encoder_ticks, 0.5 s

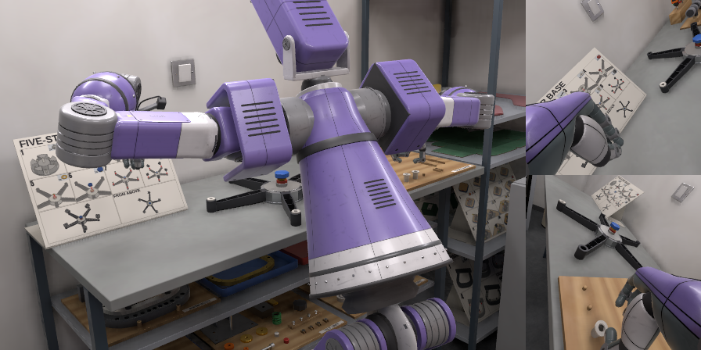R joints 68 80 -42 59 -55 81 91, 433 -532 70, 3 5 -100, 51 86 6, 21, tips 17 22 107, 17 72 108, 6 43 74, -10 40 66. L joints 92 107 -49 134 94 -60 19, 380 338 222, 0 0 -100, -97 24 0, 0, tips 14 -41 123, 22 -50 125, 4 -50 125, -13 -51 122. Torso joints 393. Base. Camera -950 630 582, 87 -41 -29, -44 -90 -4
2823,2957,1573,2723,1422,2967,3087,21,17,22,107,17,72,108,6,43,74,-10,40,66,3093,3260,1490,3568,3118,1365,2267,0,14,-41,123,22,-50,125,4,-50,125,-13,-51,122,393,0,0,2048

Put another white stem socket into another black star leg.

2798,2923,1565,2685,1422,2944,3046,21,17,23,107,16,72,108,6,43,74,-10,41,65,3093,3260,1490,3567,3118,1365,2267,0,15,-44,123,21,-48,125,4,-49,124,-13,-51,122,393,0,0,2048
